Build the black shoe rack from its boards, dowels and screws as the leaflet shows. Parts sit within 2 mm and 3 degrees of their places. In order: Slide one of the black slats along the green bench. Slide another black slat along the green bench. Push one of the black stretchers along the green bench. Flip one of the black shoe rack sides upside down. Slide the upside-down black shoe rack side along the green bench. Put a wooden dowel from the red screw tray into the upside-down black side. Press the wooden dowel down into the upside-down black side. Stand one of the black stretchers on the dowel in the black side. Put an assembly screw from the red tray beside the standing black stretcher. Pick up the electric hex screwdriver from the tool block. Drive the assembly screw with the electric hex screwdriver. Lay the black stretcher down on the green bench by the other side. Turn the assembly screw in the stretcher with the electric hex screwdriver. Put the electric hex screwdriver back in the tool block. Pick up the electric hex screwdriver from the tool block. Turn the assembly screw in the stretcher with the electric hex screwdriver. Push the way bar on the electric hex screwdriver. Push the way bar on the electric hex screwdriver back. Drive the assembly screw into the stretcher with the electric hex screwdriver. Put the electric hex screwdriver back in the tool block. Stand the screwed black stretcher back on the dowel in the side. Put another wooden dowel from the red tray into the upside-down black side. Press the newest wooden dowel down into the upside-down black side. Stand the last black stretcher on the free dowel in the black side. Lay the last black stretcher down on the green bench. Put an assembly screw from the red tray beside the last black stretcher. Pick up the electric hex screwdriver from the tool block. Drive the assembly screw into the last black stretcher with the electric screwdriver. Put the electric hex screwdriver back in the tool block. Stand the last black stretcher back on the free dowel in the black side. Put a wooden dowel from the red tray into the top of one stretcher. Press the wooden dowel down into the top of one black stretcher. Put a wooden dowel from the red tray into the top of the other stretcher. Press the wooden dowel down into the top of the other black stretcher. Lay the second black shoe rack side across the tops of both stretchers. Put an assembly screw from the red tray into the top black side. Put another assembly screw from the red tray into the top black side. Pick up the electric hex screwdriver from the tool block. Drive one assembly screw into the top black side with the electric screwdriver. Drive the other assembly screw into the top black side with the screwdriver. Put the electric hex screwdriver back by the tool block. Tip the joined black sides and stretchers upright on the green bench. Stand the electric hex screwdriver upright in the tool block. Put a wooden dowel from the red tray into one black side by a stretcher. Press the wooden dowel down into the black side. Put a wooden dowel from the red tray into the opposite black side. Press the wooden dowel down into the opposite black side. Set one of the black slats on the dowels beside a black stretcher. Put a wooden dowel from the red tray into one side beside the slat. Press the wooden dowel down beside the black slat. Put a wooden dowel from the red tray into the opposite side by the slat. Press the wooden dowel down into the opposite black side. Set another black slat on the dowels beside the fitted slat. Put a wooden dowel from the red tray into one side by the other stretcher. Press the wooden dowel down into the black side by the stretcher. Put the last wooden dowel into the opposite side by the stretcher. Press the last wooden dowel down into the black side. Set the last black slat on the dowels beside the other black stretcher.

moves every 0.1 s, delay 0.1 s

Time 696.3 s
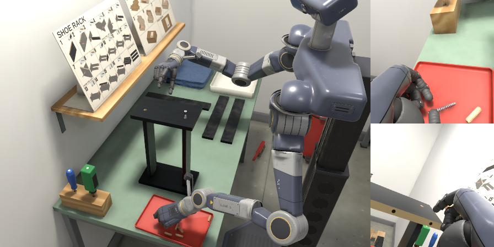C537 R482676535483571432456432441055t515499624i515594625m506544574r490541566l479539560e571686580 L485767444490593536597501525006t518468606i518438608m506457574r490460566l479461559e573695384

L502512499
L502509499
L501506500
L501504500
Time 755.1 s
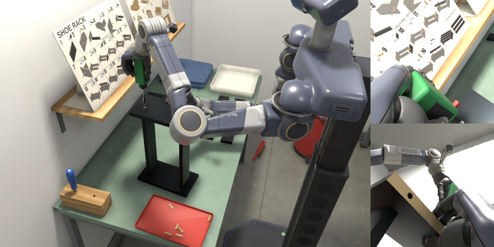C537 R491680507430500428501400499009t514533624i521557625m502558625r486558621l471557609e600714544 L464641504504600507568502427035t521478624i523426626m505430625r489438620l472432609e504634421

hold
hold
hold
L502504500
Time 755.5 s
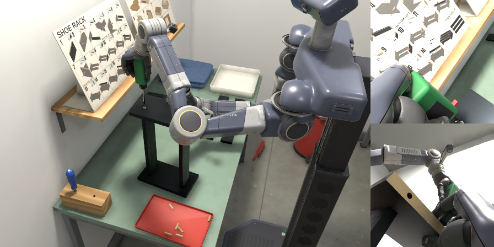C537 R491680507430500428501400499009t514533624i521557625m502558625r486558621l471557609e600714544 L464641504505600507568502427035t522478624i517426625m505430625r488438620l472432609e504634421

hold
hold
hold
hold
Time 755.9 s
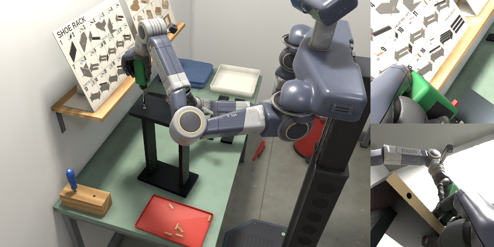C537 R491680507430500428501400499009t514533624i521557625m502558625r486558621l472557609e600714544 L464642504505600507568502427035t522477624i517426625m505430625r488438620l472432609e504635421

Rt507546473i499473486r501495499l502494498
hold
hold
hold
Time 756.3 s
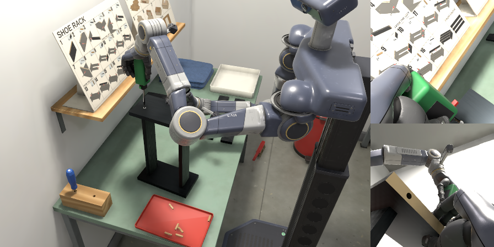C537 R491680507430500428501400499009t514533624i519557625m502558625r486558622l472557609e600714544 L464642504505600507568502427035t522477624i517426625m505430625r488438620l472432609e504635421

Rt507546472i500474486r501494498l501494498
hold
hold
hold
